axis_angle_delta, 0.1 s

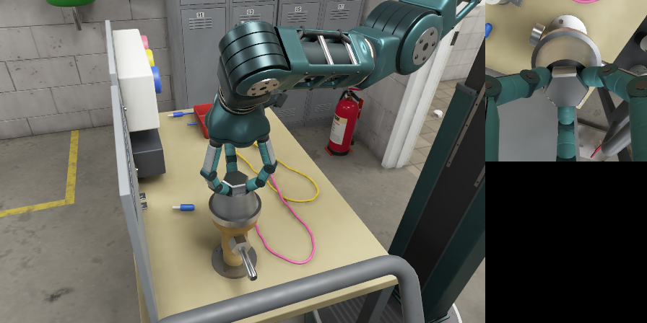R 609 37 208, 0 -1 -100, 16 99 0, 35, tips 0 -26 151, 22 13 151, -22 13 151. Camera 781 454 583, -32 -73 -60, -92 39 3

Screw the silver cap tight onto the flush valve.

position: 0.0 0.0 0.1; rotation: 0.00 0.00 -1.00 1.0; gripper: 3.6; thumb: 0.0 -0.1 0.0; index: 0.1 0.0 0.0; middle: -0.1 0.0 0.0
